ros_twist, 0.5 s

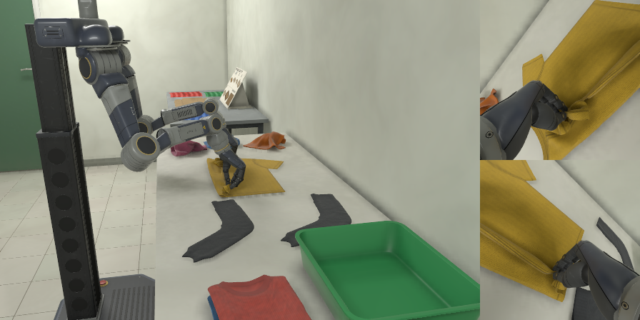R 484 -155 832, -20 0 -98, 98 -1 -20, 0, tips 14 39 125, 21 51 126, 5 51 126, -13 47 121, -28 49 109. L 498 109 838, -27 6 -96, -94 22 28, 0, tips 14 -39 124, 22 -50 126, 2 -47 124, -12 -47 122, -28 -84 110. Base. Camera 276 -1543 1377, 16 94 -31, 98 -18 -1

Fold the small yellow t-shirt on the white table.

right_twist: {linear: {x: 0.000, y: 0.000, z: 0.000}, angular: {x: 0.00, y: 0.00, z: 0.00}}
right_gripper: {position: 0.000}
right_thumb: {thumb_x: 0.000, thumb_y: 0.000, thumb_z: 0.000}
right_index: {index_x: 0.000, index_y: 0.000, index_z: 0.000}
right_middle: {middle_x: 0.000, middle_y: 0.000, middle_z: 0.000}
right_ring: {ring_x: 0.000, ring_y: 0.000, ring_z: 0.000}
right_little: {little_x: 0.000, little_y: 0.000, little_z: 0.000}
left_twist: {linear: {x: 0.002, y: 0.000, z: -0.004}, angular: {x: 0.02, y: 0.05, z: 0.00}}
left_gripper: {position: 0.000}
left_thumb: {thumb_x: -0.002, thumb_y: 0.011, thumb_z: 0.011}
left_index: {index_x: 0.001, index_y: -0.010, index_z: 0.006}
left_middle: {middle_x: -0.001, middle_y: -0.006, middle_z: 0.003}
left_ring: {ring_x: -0.001, ring_y: -0.003, ring_z: 0.000}
left_little: {little_x: 0.000, little_y: 0.004, little_z: 0.000}
cmd_vel: {linear: {x: 0.000, y: 0.000}, angular: {z: 0.000}}
